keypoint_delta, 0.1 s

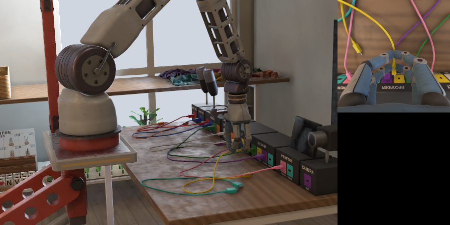R 207 466 1682, 0 100 -1, -28 1 96, 0, tips 18 -5 144, 18 5 144, -18 10 145, -18 -10 145. Base. Camera 527, -1 20 98, 100 3 0

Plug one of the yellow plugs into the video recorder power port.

R502512514500501503501501504t500532475i500457462m500452460r500547460 B500500500
